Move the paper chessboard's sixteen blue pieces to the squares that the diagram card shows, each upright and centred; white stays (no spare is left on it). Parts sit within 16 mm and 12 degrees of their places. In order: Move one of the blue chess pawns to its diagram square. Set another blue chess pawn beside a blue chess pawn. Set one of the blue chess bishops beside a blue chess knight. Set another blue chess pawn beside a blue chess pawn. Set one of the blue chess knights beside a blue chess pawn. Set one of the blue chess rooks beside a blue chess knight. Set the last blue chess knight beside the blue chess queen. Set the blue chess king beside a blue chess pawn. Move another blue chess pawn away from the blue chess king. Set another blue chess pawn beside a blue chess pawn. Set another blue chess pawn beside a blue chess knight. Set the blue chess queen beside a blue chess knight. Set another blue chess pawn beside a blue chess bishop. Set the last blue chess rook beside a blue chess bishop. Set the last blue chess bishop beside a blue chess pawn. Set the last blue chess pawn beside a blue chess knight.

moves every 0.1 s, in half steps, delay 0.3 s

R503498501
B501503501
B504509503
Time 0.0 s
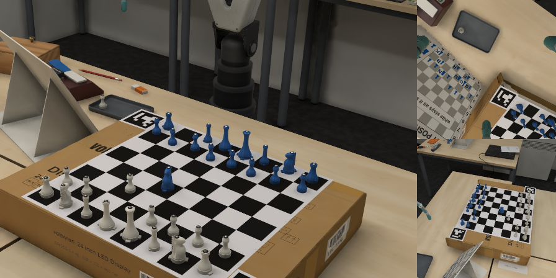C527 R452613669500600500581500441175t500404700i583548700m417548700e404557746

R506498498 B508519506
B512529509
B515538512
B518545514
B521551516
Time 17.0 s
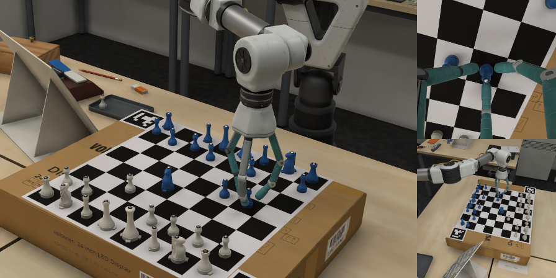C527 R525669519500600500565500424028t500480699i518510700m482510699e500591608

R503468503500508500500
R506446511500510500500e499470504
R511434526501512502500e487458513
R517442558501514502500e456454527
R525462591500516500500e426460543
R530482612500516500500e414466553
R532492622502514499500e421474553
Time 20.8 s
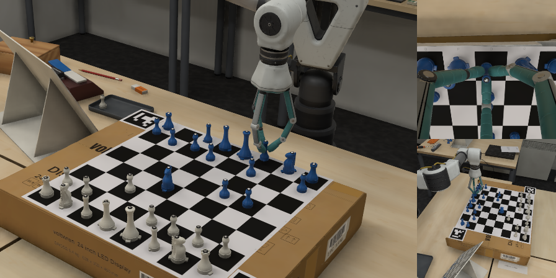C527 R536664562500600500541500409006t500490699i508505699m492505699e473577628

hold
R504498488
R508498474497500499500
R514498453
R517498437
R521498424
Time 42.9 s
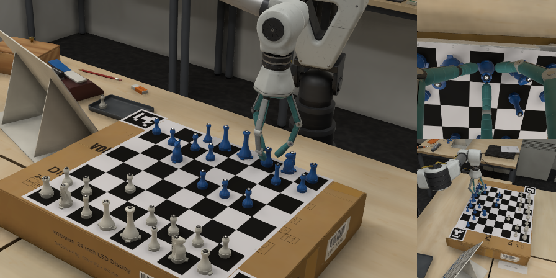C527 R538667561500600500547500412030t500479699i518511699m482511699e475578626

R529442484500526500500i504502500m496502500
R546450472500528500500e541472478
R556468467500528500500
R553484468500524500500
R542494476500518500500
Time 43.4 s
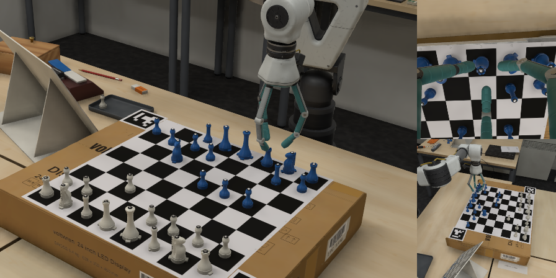C527 R542658559500600500534500406040t500474699i523513699m477513700e479573625

R525496486500512500500
hold
hold
hold
R503510503
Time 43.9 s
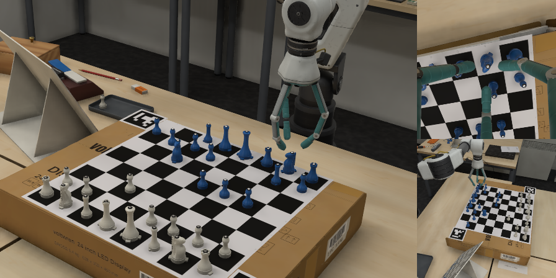C527 R549656554500600501521501402040t500474699i523513699m477513700e486572620

R503524503498500501500
R501544504
R501554502
R501554502e499524492
R503548501t500502500i498499500m502499500
R503532501t500507500i493496500m507496500
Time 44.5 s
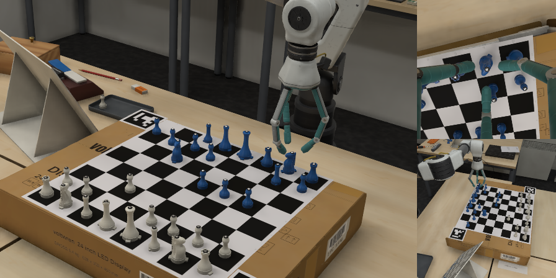C527 R549661554500600500521500402040t500474699i523513699m477513700e485575619

R503520501t500511500i490494500m510494500
R503508501t500501500i498499499m502499499
Rt500503499i495497498m506497498
Rt500504500i497498500m503498500
Rt500503500i496498500m504498500
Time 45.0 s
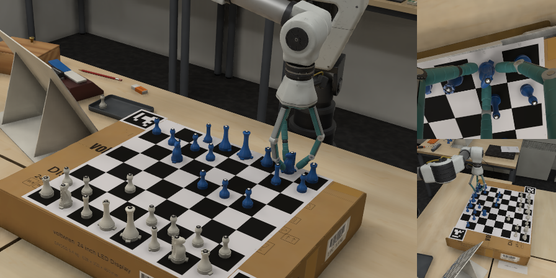C527 R549670554500600500521500402022t500483699i515509699m485509700e486578618

Rt500502499i497498499m503498499
R503496501t500504499i495497498m505497498
R503486501
R503472501
R503448501
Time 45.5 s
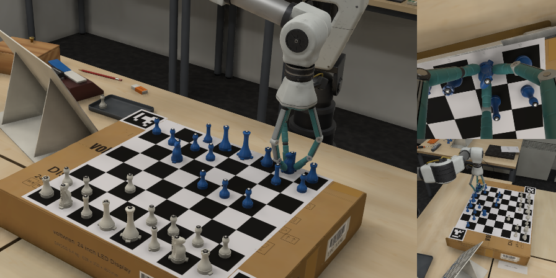C527 R549670554500600500521500402019t500483699i514508699m487508699e486578618

R503432501
R503432501
R503444501
R503464501
hold
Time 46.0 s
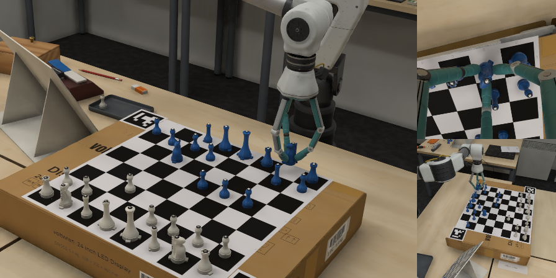C527 R549661554500600500521500402019t500484699i513508699m487508699e485574620

hold
hold
hold
R488498502e497498503
R472500503501500502500e483498512
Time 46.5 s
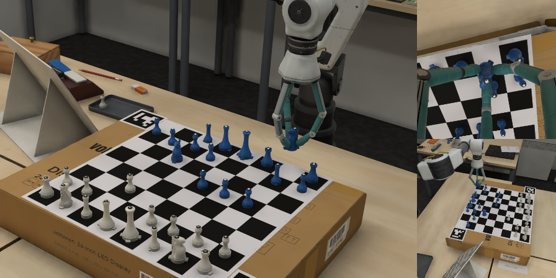C527 R549656554500600500521500402019t500484699i513508699m487508699e486572620

R446502507e469502521
R425506510e453508530
R400506510e438510543
R389512515e432516550
R392524512e437524546
R409542511e449532536
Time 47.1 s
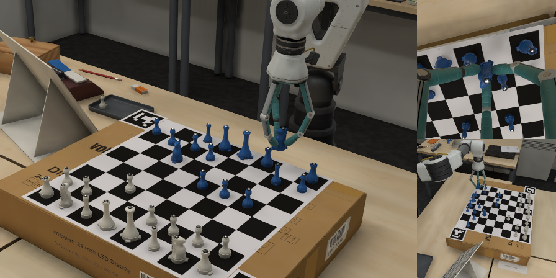C527 R539656555500600500521500402019t500484699i513508699m487508699e478572626

R439556507e466536519
R470558506e481536506
R490546503e493526498
R501530502t500503499i497498499m503498499
R502514499t500501500i499499500m501499500
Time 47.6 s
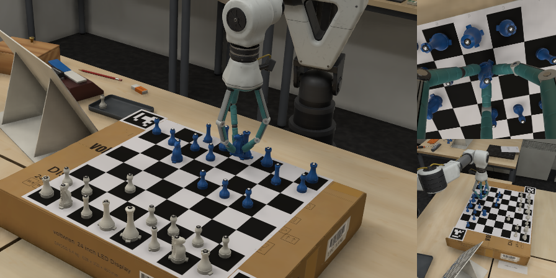C527 R519665557500600500521500402019t500484699i513508699m487508699e468578633

Rt500499500i501500500m499500500
R503500501t500499500i501501500m499501500
Rt500498500i502501500m498501500
Rt500497500i502501500m498501500
Rt500494500i505503500m495503500
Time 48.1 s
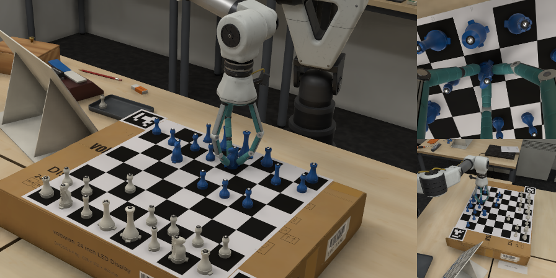C527 R518670557500600500521500402021t500482699i514508699m486508699e468580632

Rt500493500i506504500m493504500
Ri505503500
hold
Ri502501500
hold
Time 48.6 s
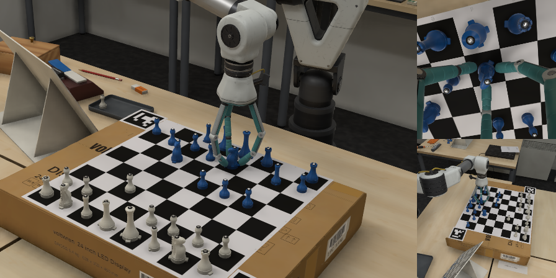C527 R518670557500600500521500402036t500475699i520512699m479512699e468580632

hold
R503482501500496500500
R503464503500492500500t500503500i499499500m502499500
R501440508500486500500t500505500i497498500m504498500
R499424521500484500500
R493422551500484500500i497498500e473464545
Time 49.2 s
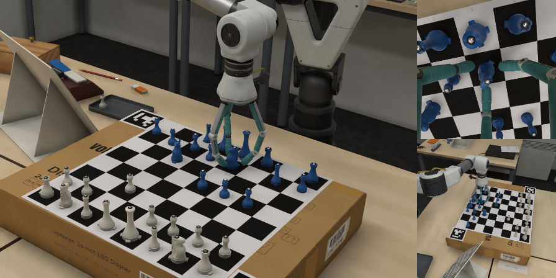C527 R518668557500600500523500403039t500474699i523513699m478513699e468579633

R491430581500484500500t500503499i497498499m503498499e462464565
R489452594500484500500t500505499i496497499m505497499e454474572
R489472590500484500500t500501500i501500500m499500500e458488564
R492496566502486499500t500502500i497498500m503498500
R495508544502488499500t500497501i501501501m497501501
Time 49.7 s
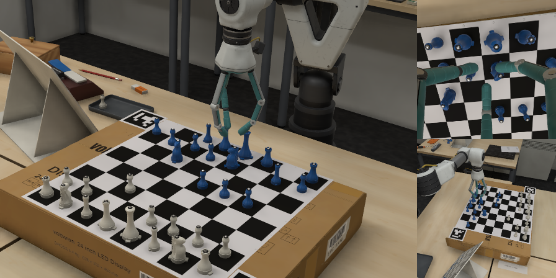C527 R516653569500600499534499406026t500481699i518510698m484510698e462571643

R501508521m498501501
R503504510
hold
hold
hold
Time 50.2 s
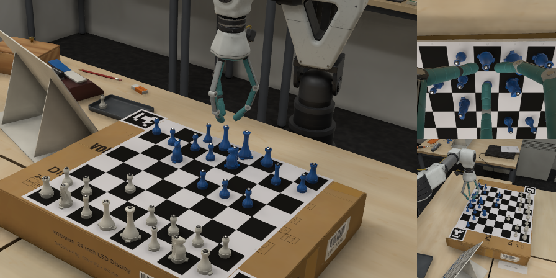C527 R515654578500600499541499409028t500479700i518510699m482510699e457572650

R503512501501500502500
R503526501
R503542501
R500546500t500503500i498499500m503499500
R501538502t500509500i494496500m507496500
R503524501t500503500i498499500m501499500
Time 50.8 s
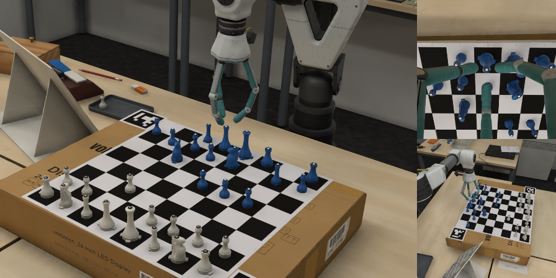C527 R515657578500600500541500409029t500479700i518510699m482510700e457574649

Rt500505498i494497498m506497498
R503502501t500503500i499500500m502499500
Ri497499501m503498501
Rt500503501i499499501m502499501
Rt500502500i497498500m503498500
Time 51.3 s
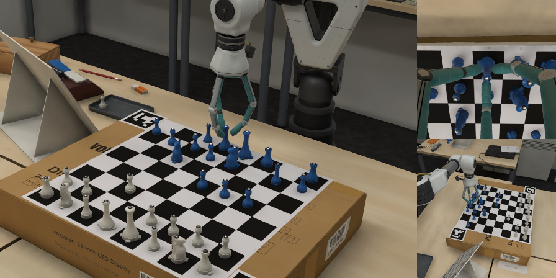C527 R515664578500600500541500409015t500487699i512507698m488507699e456577648

Rt500503499i497498499m504498499
R503488501t500505498i495497498m506497498
R503476501
R503456501e504476507
R504440501t500503499m504497498
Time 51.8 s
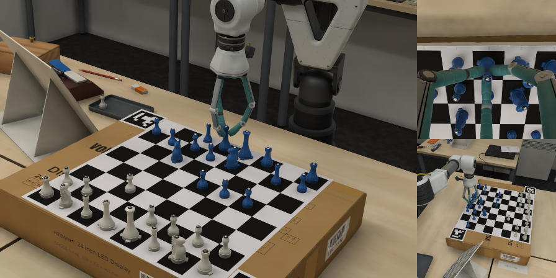C527 R514664578500600500541500409008t500491699i510506699m491505699e456577648

R504430501
R504428499
R502438499
R503450501
R503470503
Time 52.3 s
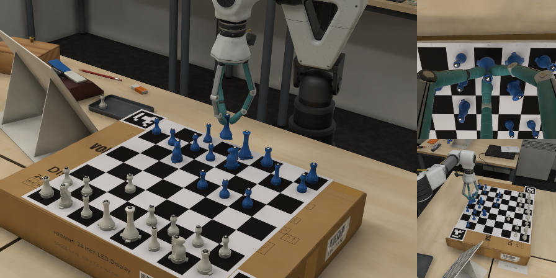C527 R515653578500600500541500409007t500491699i510506699m492505699e457571650

R503484501
hold
hold
hold
R492500509
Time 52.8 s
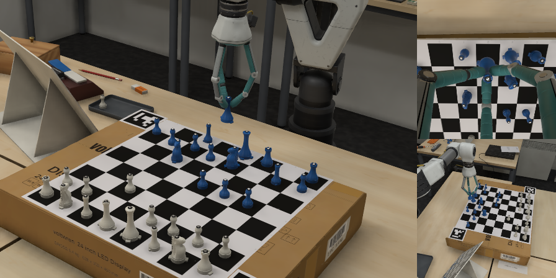C527 R515645578500600500541500409007t500491699i510506699m492505699e458568650

R478504518
R457512531502498499500e472510543
R443516544500496500500
R426520556500496500500
R414524564500496500500
R407526568
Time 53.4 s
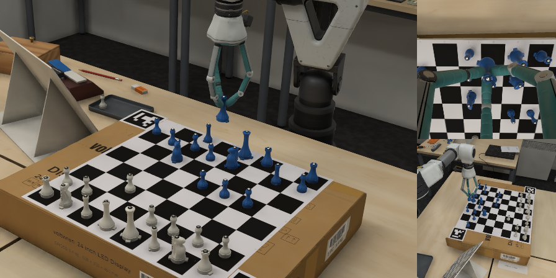C527 R510647582500600500542500409007t500491699i510506699m492505699e454569657

R409528568
R416532563501496502500e467538591
R426540556e474536580
R448546540501496502500e481534559
R470550525e488530535
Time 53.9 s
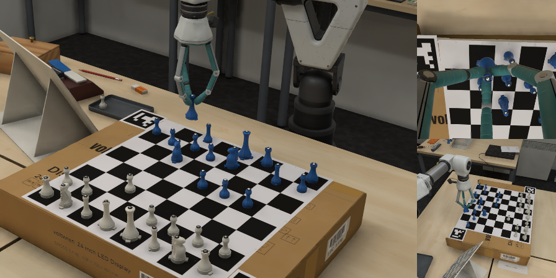C527 R490653595500600500544500410007t500491699i510506699m492505699e444578677

R489542512
R497528503500498500500t500502500i496498499m503499499
Rt500501500i499499500m501500500
Rt500499500i501500500m499500500
Ri501501500m499500500
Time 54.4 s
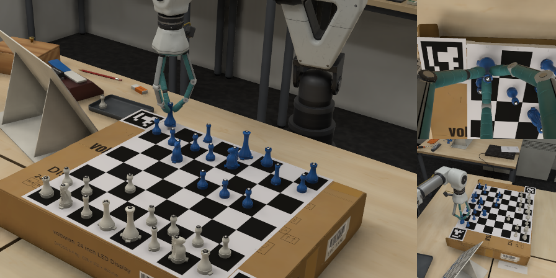C527 R481663602500600500546500411007t500491699i510506699m492505699e442583685

Rt500498500i502501500m498501500
Rt500497500i502501500m498501500
Rt500493500i505503500m494503500
Rt500491500i506504500m493504500
Ri504503500m494504500
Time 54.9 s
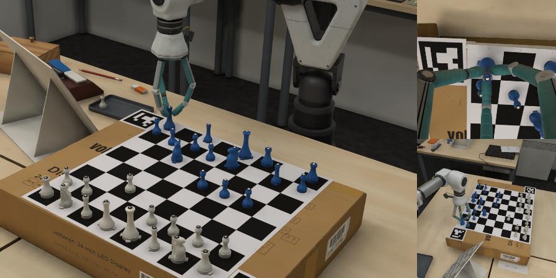C527 R481664602500600500547500412011t500489699i512507699m490506699e442584685

Ri502501500
hold
hold
R503486501
R502474499t500501500i499499500m501499500
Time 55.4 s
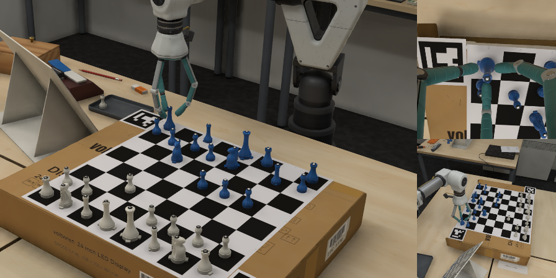C527 R481664602500600500547500412028t500480699i518510699m482511699e442584685

R496456495t500500501i500500501m500499500
R489450487
R479468475
R470492466t500500499i500500499m500501500
R470510468
R475512475
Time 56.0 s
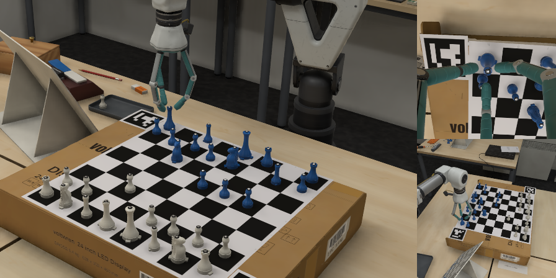C527 R479657601500600500547500412028t500480700i518510700m482510699e442581684

R487506485
hold
hold
hold
hold
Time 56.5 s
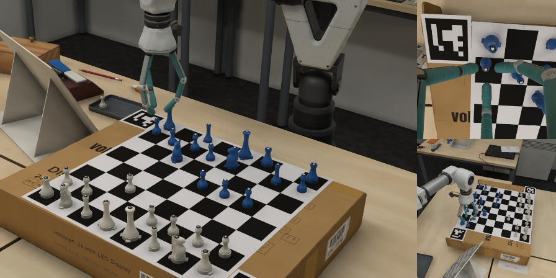C527 R474658595500600500547500412028t500480699i518510699m483510699e442582681

R503514501
R503530503e497506503
R503546503
R503548501t500502500i498499500m502499500
R503540501t500507500i494496500m507496500
R503526501t500503500i498499500m501499500
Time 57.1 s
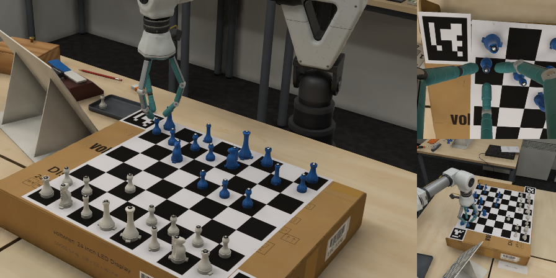C527 R474663595500600500547500412028t500480699i518510699m483510699e442583681

R503512501t500503499i495497498m505497498
Rt500501500i499500500m502499500
Rt500503501i498499501m503498501
Rt500503501i499499501m502499501
Rt500504500i497498500m503498500
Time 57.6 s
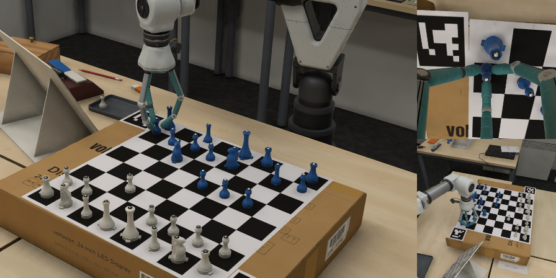C527 R474669595500600500547500412015t500485699i512507698m489507698e442586681

Rt500505500i496498500m504497500
R503490501t500505500i496498500m504497500
R503482501t500505500i496498500m504497500
R503474501t500503498i496498498m505498498
R504472501t500503498i495497497m506497497
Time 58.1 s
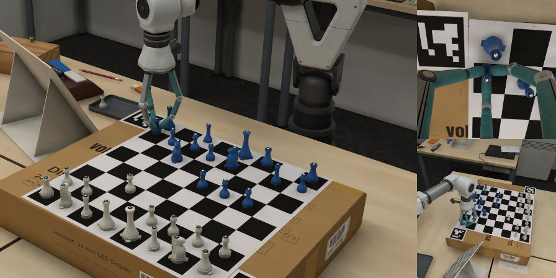C527 R474669595500600500547500412007t500491700i509505700m492505700e442586681

R503478501t500503498
Ri495497498m504497498
hold
hold
R497496490
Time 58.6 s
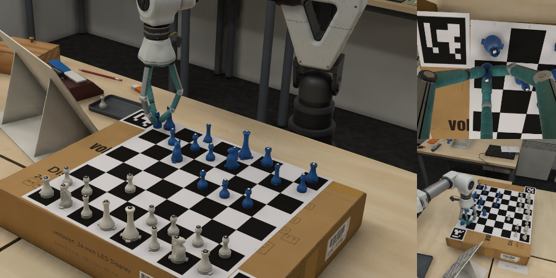C527 R474665595500600500547500412005t500492699i509505699m493504699e442584681

R491496480499500503500
R481496462
R473498450
R467498439e511496456
R464502436e514496451
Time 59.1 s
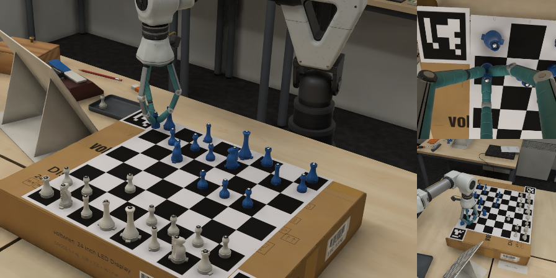C527 R472665592499600500547500412005t500491699i509505699m493504699e442584679

R472510446
R480522464
R490524482
R498518492t500502499i497498499m504498498
Rt500501500i499499500m501499500
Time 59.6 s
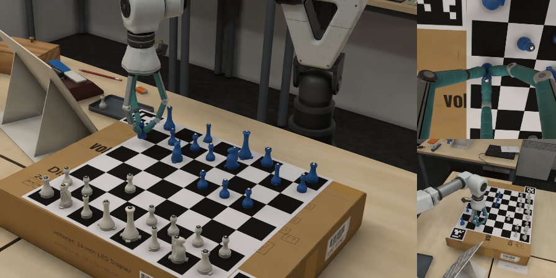C527 R465667580499600500547500412005t500491699i509505699m493504699e445584670

Rt500499500i501500500m499500500
Rt500499500i501501500m499501500
Rt500498500i502501500m498501500
Rt500498500i502502500m498501500
Rt500494500i505503500m494503500
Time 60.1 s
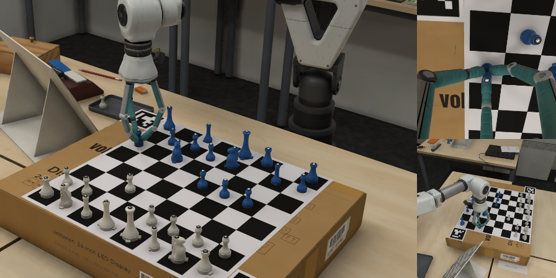C527 R464669579499600500547500412008t500490699i510505699m492505700e445585669

Rt500491500i507504500m492505500
Ri505503500
hold
hold
hold
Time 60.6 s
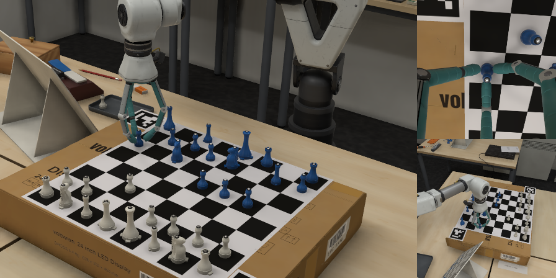C527 R464669579499600500547500412026t500481699i517510699m484510700e445585669

R503486501499500498500
R505472503
R514456504
R529450505
R553456508502500499500
R576466513e507480489
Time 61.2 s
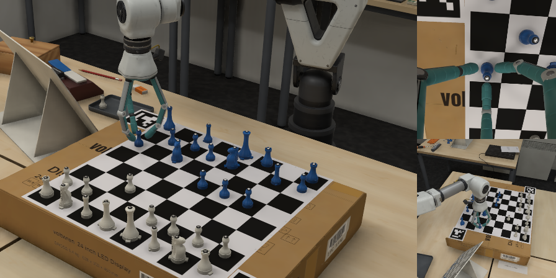C527 R465666579500600499547499412028t500480699i518510699m483510700e445584669

R582478513e507482489
R576484513e507484489
R558488510
R542492507
R524496503
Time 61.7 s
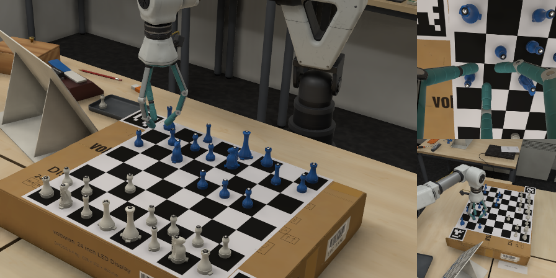C527 R478659581500600500547500412028t500480699i518510699m483510700e446580668

hold
hold
hold
R503498501
R503500501
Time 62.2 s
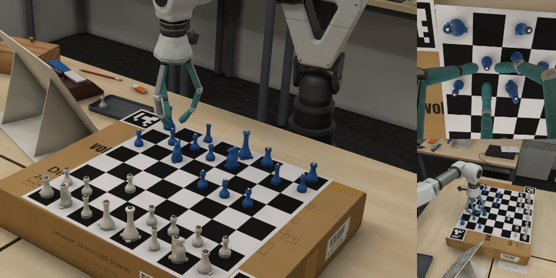C527 R484658582500600500547500412028t500480699i518510699m483510700e447579666

R504514501
R504530501
R504546501
R503550501t500502500i498499500m503498500
R503542501t500508500i493496500m508495500
R503526501498500501500t500501500i499499500m502499499
R503512501t500504499i495497499m506497498
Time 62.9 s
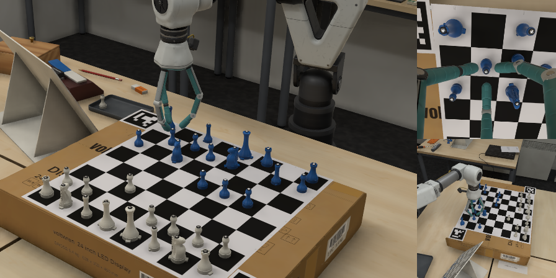C527 R484664582501600500547500412028t500480699i518510699m483510700e447582665

Rt500502500i498499500m502499500
Rt500504501i497498501
Rt500503501i497498501m502498501
Rt500501500i499499500m501499500
R503496501t500505498i494497498m506496498
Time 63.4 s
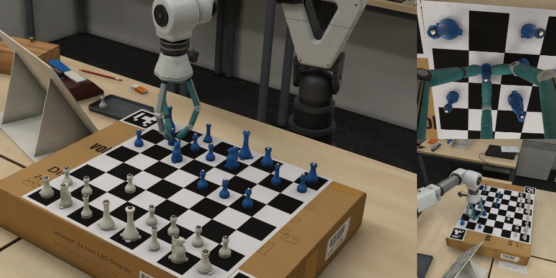C527 R484669582500600500547500412013t500487699i512507699m490506699e446584665

R503490501t500503500i497499500m502499500
R503482501t500500501i500501500m499501500
R503474501t500502499i496497498m504498498
R503472501t500503498m505497498
R502478499t500504498i495497498m506497498
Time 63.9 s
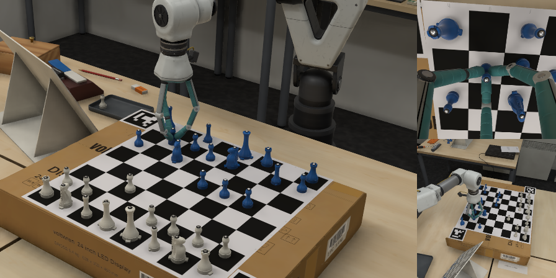C527 R484669582500600500547500412007t500490700i508505700m492505699e446583665

Rm505497499
hold
Ri495497499
hold
hold
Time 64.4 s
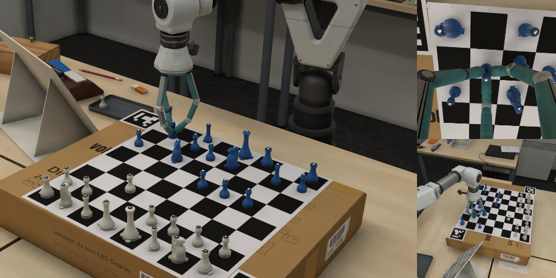C527 R484665582500600500547500412005t500490699i508505699m493504699e447582666

R495496491e503496495
R487496479501500502500e506498485
R472496461e509500476
R465500450e511506469
R465512452e512508467
